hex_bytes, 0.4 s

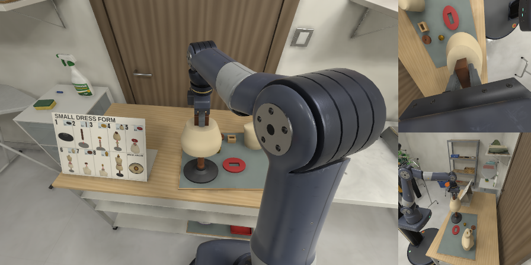R 9 414 459, 0 100 0, 0 0 -100, 22. Base. Head 5 46. Camera 1555, 0 72 69, 100 0 0

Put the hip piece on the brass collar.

801801877800800800FF0800800800800800
